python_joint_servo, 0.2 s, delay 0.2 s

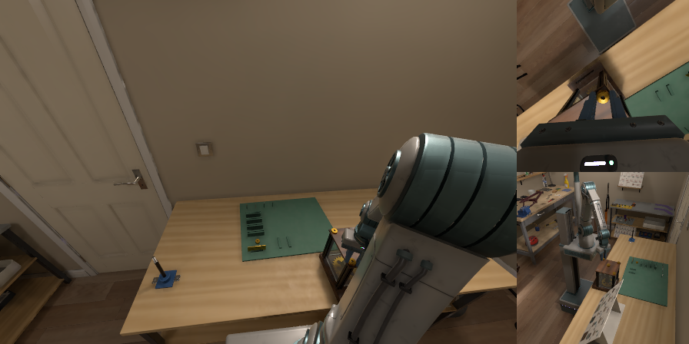R joints 38 7 -3 135 1 38 -12, 310 -213 225, -1 0 -100, 49 87 0, 24. Torso joints 600. Base. Camera 12 142 811, 83 -7 -55, -9 -100 0
arm.servo_j([0.656, 0.130, -0.052, 2.355, 0.009, 0.663, -0.206])
arm.gripper.move(0.024)
torso.move(0.600)
base.move(0.000, 0.000, 0.000)

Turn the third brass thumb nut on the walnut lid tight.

arm.servo_j([0.544, 0.132, -0.168, 2.352, 0.031, 0.663, 0.732])
arm.gripper.move(0.012)
